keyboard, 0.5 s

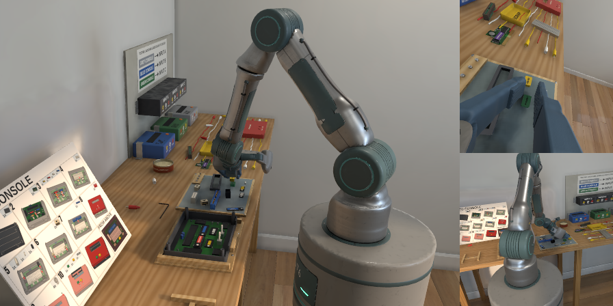R 46 619 1460, 15 65 75, 99 -6 -14, 21. Base. Camera 660, 1 35 94, 100 -4 0

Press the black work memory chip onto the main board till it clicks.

> a1 f15 w1
